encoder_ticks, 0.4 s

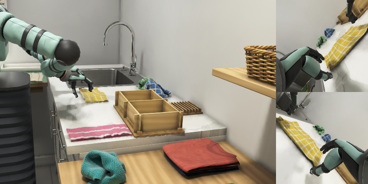R joints 65 42 -98 125 31 -102 139, 400 -69 48, 33 4 -94, 93 14 34, 58, tips 13 1 104, 18 71 105, 4 71 105. L joints 34 48 -68 129 19 -95 110, 396 120 48, 34 -3 -94, -94 10 -34, 44, tips 13 -8 105, 18 -65 105, 3 -65 106. Torso joints 360. Base. Camera 167 -1450 443, 33 90 -27, 94 -34 3
2787,2523,937,3472,2397,883,3630,58,13,1,104,18,71,105,4,71,105,2433,2590,1276,3521,2263,970,3297,44,13,-8,105,18,-65,105,3,-65,106,360,0,0,2048

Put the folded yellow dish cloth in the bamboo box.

2903,2584,909,3477,2406,1151,3443,51,13,8,105,18,71,105,4,71,105,2508,2683,1304,3553,2420,1069,3194,41,13,-12,105,18,-65,105,3,-65,106,362,0,0,2048
